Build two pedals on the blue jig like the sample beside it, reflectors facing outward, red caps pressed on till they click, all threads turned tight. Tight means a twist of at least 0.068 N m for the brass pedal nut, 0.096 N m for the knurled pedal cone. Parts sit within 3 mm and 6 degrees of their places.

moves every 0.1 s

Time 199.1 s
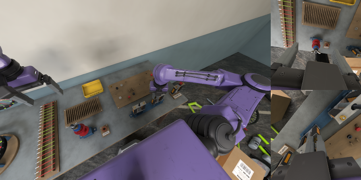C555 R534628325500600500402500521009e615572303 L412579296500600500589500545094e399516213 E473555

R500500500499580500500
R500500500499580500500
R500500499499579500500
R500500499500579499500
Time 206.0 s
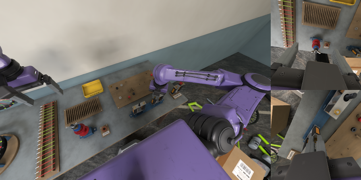C555 R534628325499600500406500533009e615571303 L412579296500600500589500545094e399516213 E473555

R500500500500579500500
R500500500499580500500
R500500499499580500500
R500500499499580499500
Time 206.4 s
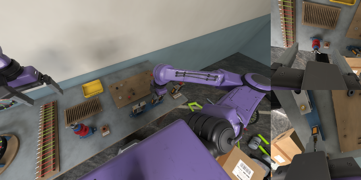C555 R534628326499600500475500597009e615572303 L412579296500600500589500545094e399516213 E473555

R500500499499579499500
R500500500499579499500
R500500500500579500500
R500500500500580500500
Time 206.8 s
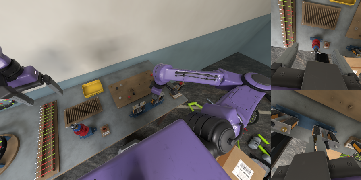C555 R534628325500600500558500582009e615571304 L412579296500600500589500545094e399516213 E473555

R500500499500580500500
R500500500500580500500
R500500500499579500500
R500500500499579500500
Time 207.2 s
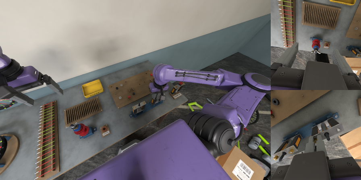C555 R534628325500600500598500519009e615571303 L412579296500600500589500545094e399516213 E473555

R500500500500579500500
R500500499500576500500
R500500499500556500500
hold
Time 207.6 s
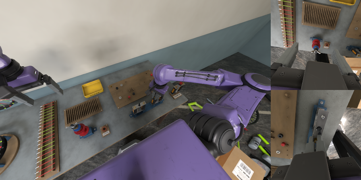C555 R534628325500600500574500433009e615571303 L412579296500600500589500545094e399516213 E473555

hold
hold
hold
hold
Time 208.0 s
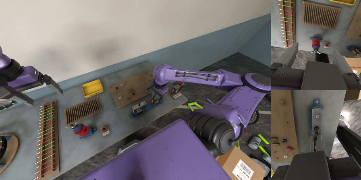C555 R534628325500600500566500425009e615571303 L412579296500600500589500545094e399516213 E473555

R500500500499500500510
R500500500499500500507
hold
R500500500500500500500
R500500500500496500500
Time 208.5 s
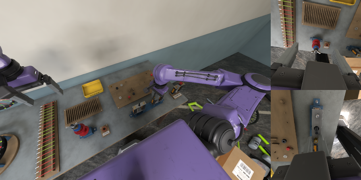C555 R534628325500600499566500425016e615571303 L412579296500600500589500545094e399516213 E473555

R500500500501477500500
R500500500500455500500
R500499500500437500500
R500499500500428500500
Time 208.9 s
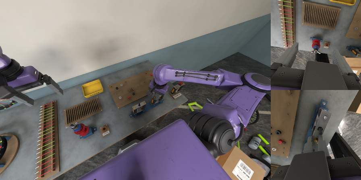C555 R534628325500600500589500455016e615571304 L412579296500600500589500545094e399516213 E473555

R500500500500425501500
R500500500500424501500
R500500500500424501500
R500500500500424500500
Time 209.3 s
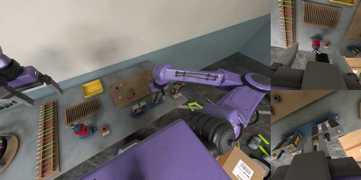C555 R534628325499600499597501525016e615571303 L412579296500600500589500545094e399516213 E473555

R500500500501424500500
R500500500501424500500
R500500500500424501500
R500500500500424500500
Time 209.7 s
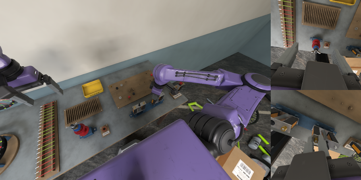C555 R534628325500600500536500593016e615571303 L412579296500600500589500545094e399516213 E473555

R500500500500424500500
R500500500500424500500
R500500500500424501500
R500500500500424501500
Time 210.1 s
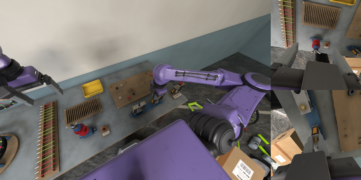C555 R534628325500600500465500594016e615571304 L412579296500600500589500545094e399516213 E473555

R500500500500424501500
R500500500501424500500
R500500500501424500500
R500499500500427500500
